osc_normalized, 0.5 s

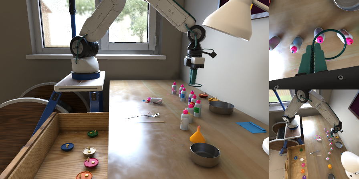R 787 -371 867, 0 1 -100, 0 -100 -1, 4. Camera 392 -1225 1046, 12 96 -24, 99 -12 1

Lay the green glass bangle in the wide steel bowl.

[0.487, -0.467, -0.109, 0.000, 0.000, 0.000, 1.00]
